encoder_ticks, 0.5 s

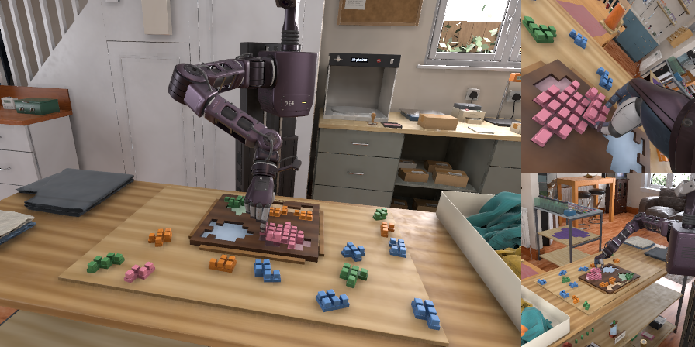R joints 88 58 -119 107 38 -65 106, 504 -297 58, 0 0 -100, 82 -57 0, 17, tips 12 19 104, 13 57 105, 6 38 52, -8 36 47, -18 35 43. Torso joints 697. Base. Camera 1087 -582 444, -85 39 -36, 41 91 3
3053,2708,689,3261,2477,1310,3253,17,12,19,104,13,57,105,6,38,52,-8,36,47,-18,35,43,697,0,0,2048

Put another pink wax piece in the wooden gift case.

3036,2714,693,3260,2458,1321,3278,1,13,30,102,14,47,103,6,38,52,-9,35,48,-18,34,44,697,0,0,2048
